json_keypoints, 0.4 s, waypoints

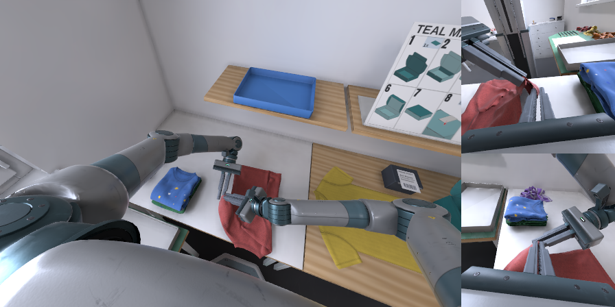R 404 128 904, 22 75 -62, 96 -28 0, 4. L 413 165 854, -87 -5 -49, -6 100 0, 9. Base. Head 18 52. Camera 128 24 1594, 58 19 -79, 31 -95 0
{"right": {"points": [376.8, 37.3, 977.9, 392.1, 131.0, 903.6, 415.1, 124.3, 903.6]}, "left": {"points": [518.0, 170.7, 912.4, 412.4, 179.1, 854.2, 414.1, 150.0, 854.2]}, "base": [0.0, 0.0, 0.000], "head": [0.315, 0.909]}

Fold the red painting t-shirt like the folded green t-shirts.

{"right": {"points": [376.8, 37.2, 977.9, 391.2, 131.3, 903.7, 415.9, 124.0, 903.7]}, "left": {"points": [518.3, 171.3, 902.0, 412.9, 179.6, 843.5, 414.7, 150.3, 843.5]}}
